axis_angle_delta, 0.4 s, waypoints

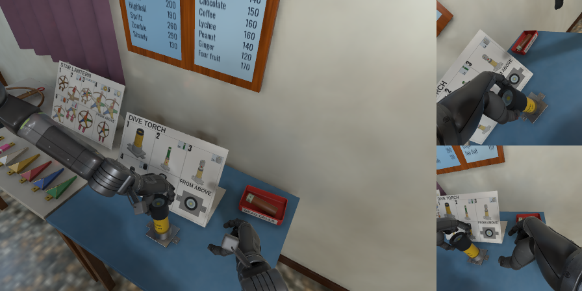R 440 -172 232, 6 71 -71, 100 -8 0, 36, tips 15 11 124, 15 82 126, 7 43 74, -10 40 66, -21 40 59. L 461 49 167, 0 1 -100, -95 32 1, 51, tips 16 -13 124, 23 -79 125, 6 -79 125, -10 -43 56, -22 -42 51. Base. Camera 149 -278 819, 67 32 -67, 49 -87 7

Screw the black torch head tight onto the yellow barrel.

right position: 0.0 0.0 0.0; rotation: -0.99 0.12 0.03 0.1; thumb: 0.0 -0.1 0.0; index: 0.0 0.0 0.0; middle: 0.0 0.0 0.0; little: 0.0 0.0 0.0
left position: -0.1 0.0 -0.2; rotation: -0.01 -0.01 -1.00 34.8; gripper: 3.6; thumb: -0.1 -2.3 -0.4; index: -0.1 1.1 -0.1; middle: 0.0 1.1 -0.3; ring: 0.0 0.1 0.0; little: 0.0 0.0 0.0
base: 0.0 0.0 0.0
